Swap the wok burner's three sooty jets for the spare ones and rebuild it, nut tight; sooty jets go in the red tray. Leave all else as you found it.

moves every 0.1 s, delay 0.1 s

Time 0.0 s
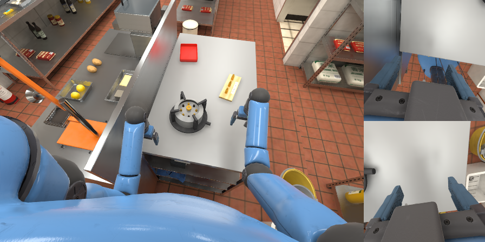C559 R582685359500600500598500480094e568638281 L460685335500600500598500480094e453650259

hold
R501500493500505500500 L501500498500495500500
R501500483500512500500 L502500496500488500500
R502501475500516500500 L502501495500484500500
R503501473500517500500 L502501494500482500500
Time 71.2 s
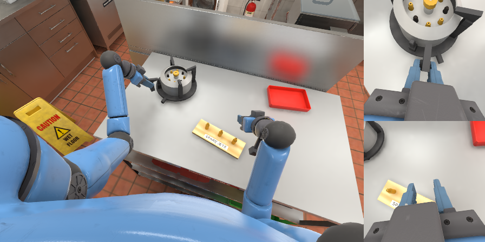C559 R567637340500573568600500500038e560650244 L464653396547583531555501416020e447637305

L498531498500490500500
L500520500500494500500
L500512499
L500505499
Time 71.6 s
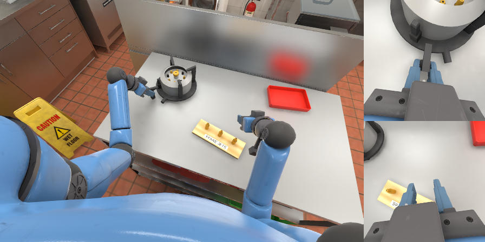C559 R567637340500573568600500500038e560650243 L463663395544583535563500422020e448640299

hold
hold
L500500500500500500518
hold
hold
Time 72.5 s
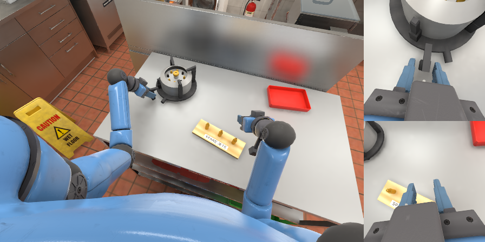C559 R567637340500573568600500500038e560650243 L463663395544583535563500422038e448640299

L502472501500501500500
L505468502500503500500
L515468507500506500500
L528470514500508500500
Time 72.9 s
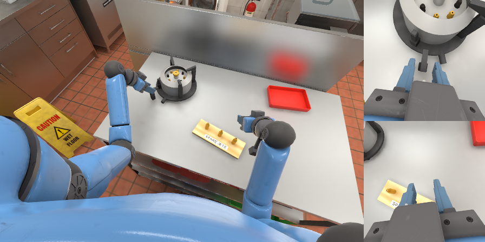C559 R567637340500573568600500500038e560650244 L465651396545583534560500420038e448636306

L539477520500509500500
L546484523500509500500
L548488524500509500500
L548490523500509500500
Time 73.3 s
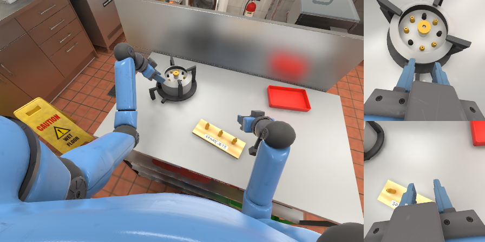C559 R567637340500573568600500500038e560650243 L483642405549583527549500413038e455627319

L548492524500509499500
L548492524501509499500
L548492524501509500500
L547492524500509500500
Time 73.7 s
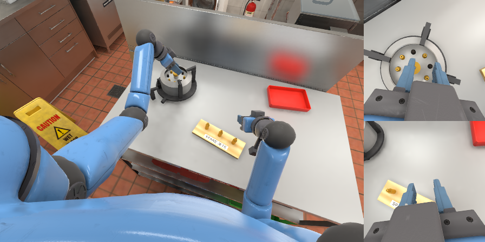C559 R567637340500573568600500500038e560650243 L504638415553582520536500407038e464614331

L539497520500507500500
L527504514501505500500
L514506507501503500500
hold
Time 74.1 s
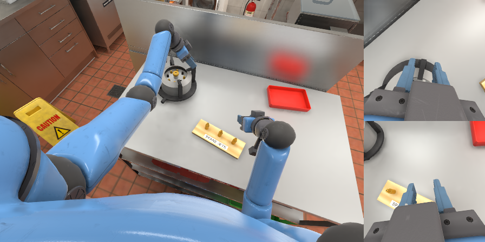C559 R567637340500573568600500500038e560650243 L519638423554583514526500403038e470601338

hold
L499500500
hold
L500507500
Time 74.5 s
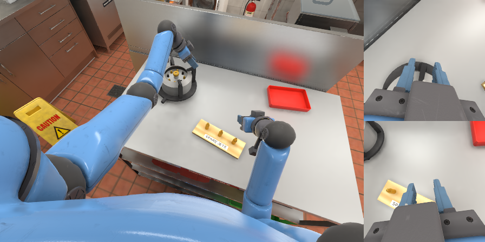C559 R567637340500573568600500500038e560650243 L520638423555582515525500403038e471601338

L500515500500501500500
L500520500
L500522500
L500520499
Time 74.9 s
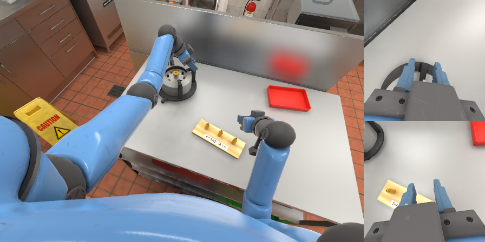C559 R567637340500573568600500500038e560650243 L520645424555583514525500403038e470601337

L500515499
L500508500
hold
hold
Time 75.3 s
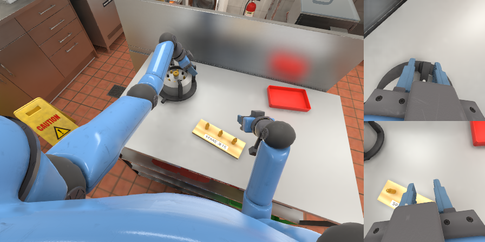C559 R567637340500573568600500500038e560650243 L520651423555583514525500403038e470602337

L499499500500500500473
hold
hold
hold
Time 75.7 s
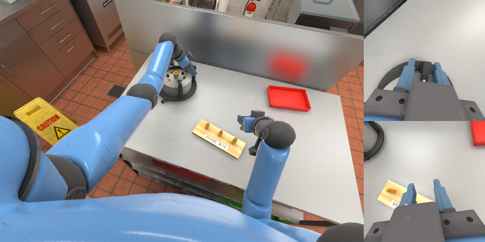C559 R567637340500573568600500500038e560650243 L520651423555583514525500403024e470602337

hold
hold
hold
L500493500
L500483500
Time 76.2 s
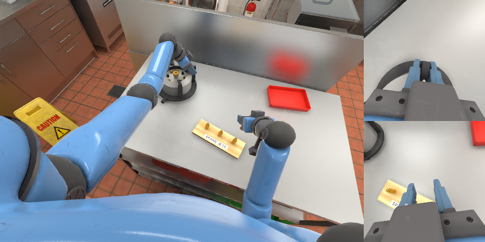C559 R567637340500573568600500500038e560650243 L520651423555583514525500403020e470602337

R492500506498499500500 L500477500
R481500515496498500500 L500475500
R470500525495497499500 L497474499500496500500
R461501531493496499500 L492471498500492500500
